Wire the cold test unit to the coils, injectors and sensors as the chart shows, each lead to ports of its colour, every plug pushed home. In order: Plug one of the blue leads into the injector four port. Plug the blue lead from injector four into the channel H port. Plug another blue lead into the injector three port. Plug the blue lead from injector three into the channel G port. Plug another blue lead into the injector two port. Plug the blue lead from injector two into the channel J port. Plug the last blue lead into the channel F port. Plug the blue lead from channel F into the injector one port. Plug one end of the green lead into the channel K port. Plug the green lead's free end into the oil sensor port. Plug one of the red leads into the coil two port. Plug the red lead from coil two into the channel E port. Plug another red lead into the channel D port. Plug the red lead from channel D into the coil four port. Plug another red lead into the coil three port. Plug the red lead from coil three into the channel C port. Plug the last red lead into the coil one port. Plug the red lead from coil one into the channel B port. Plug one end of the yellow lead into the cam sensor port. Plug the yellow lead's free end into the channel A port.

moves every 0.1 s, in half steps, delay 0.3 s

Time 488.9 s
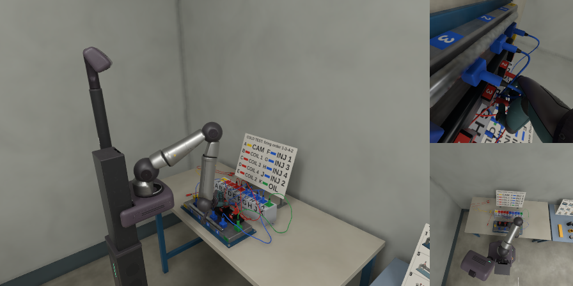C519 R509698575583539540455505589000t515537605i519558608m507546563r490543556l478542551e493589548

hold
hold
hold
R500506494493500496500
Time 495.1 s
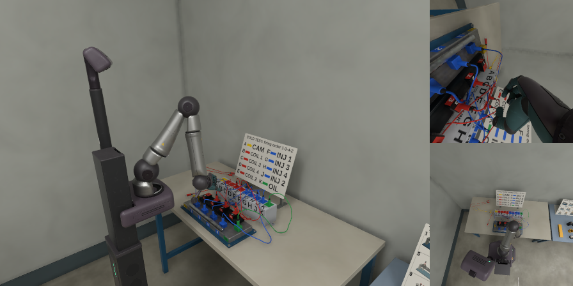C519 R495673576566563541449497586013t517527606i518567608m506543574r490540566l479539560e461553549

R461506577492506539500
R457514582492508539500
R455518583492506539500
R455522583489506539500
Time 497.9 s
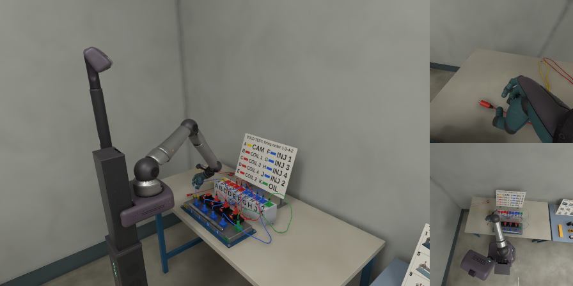C519 R456714648456587478457500590013t517527606i518567608m506543574r490540566l479539560e460597601

hold
hold
hold
hold
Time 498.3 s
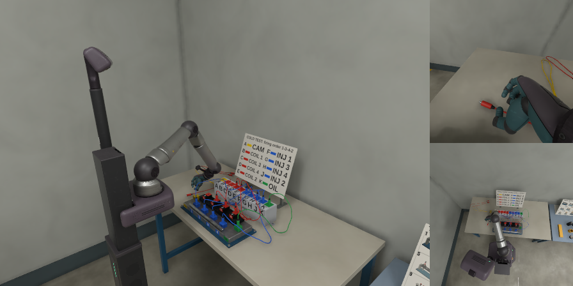C519 R455715648455587478457500590013t517527606i518567608m506543574r490540566l479539560e460598602

hold
hold
R501498496
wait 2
R494502495
R488508492
R477520487500502500500
R466530484500504500500
R463536481
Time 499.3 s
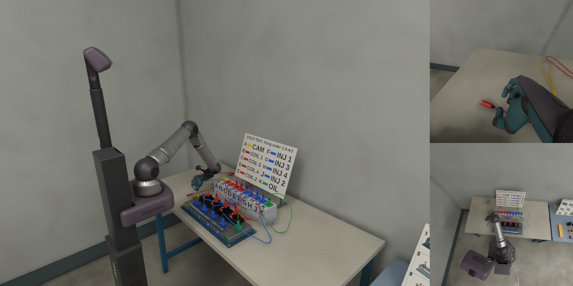C519 R455715648455587479457500590013t517527606i518567608m506543574r490540566l479539560e460598602

R463536481500504500500
R472534483
R481530488
R488524492
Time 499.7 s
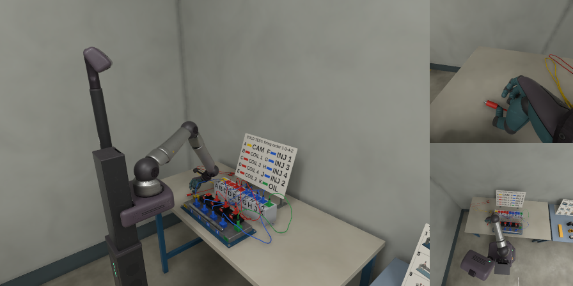C519 R450719646455587479458500591013t517527606i518567608m506543574r490540566l479539560e459599602

R494518495
hold
hold
R500502497
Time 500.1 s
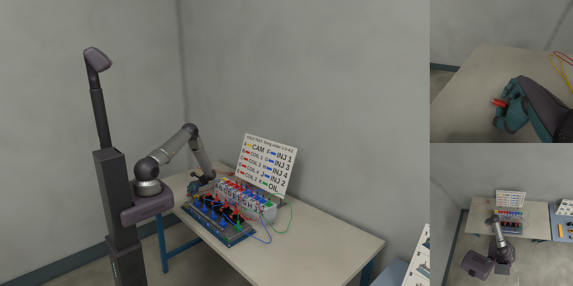C519 R447725644455587479459500591013t517527606i518567608m506543574r490540566l479539560e460602603

Rt500505500i500495500
hold
Ri500495500
Ri501495500
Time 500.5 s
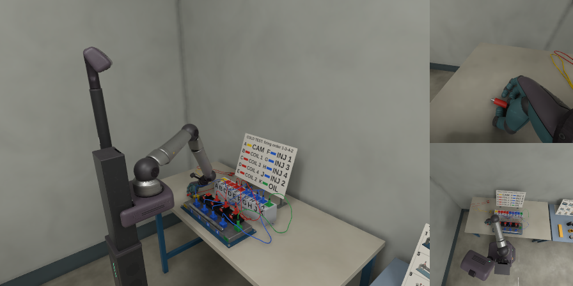C519 R446726644455587480459500591011t518528606i518566608m506543574r490540566l479539560e460603603

Ri500495500
Rt499502500i500495500
Rt500499500i500499500
Rt500506497i501494497m500500499r500500498l500500499
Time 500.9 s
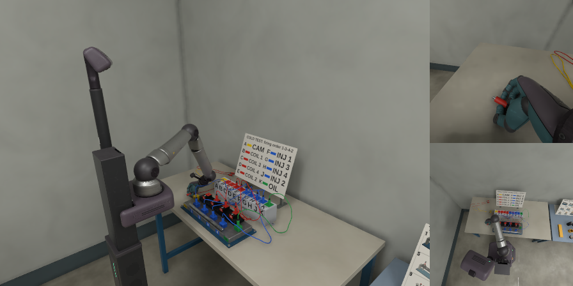C519 R446726644455587480459500591004t518532606i518560608m506543574r490540566l479539560e460603603

Rt501513493i502488492m500500497r500500497l501500497
Rt502518490i504484490
R500498497i503485491m500500497r500500497l501501497
R500492497t501515493i503485492m500500497r500500497
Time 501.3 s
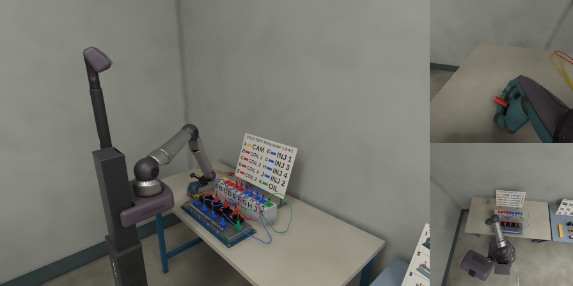C519 R446726644455587480459500591002t518534605i518557607m506543572r490540564l479539558e460603603

R500482497t501511496i502488495m500500497r500500497l500500498
R500470497t501506498i501491496m500500497r500500497l500500498e502476491
R500460497i501492496m500500497l500500498
R500452497m500500497r500501497l500501498
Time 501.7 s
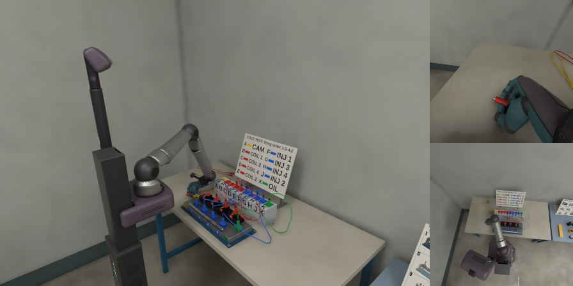C519 R446725644455587479459500591000t517535605i518558608m506543568r490540561l479540555e460602603

R499452499m500500497l500501498
R497460497
R500470497m500501498r499501499l500501499
hold
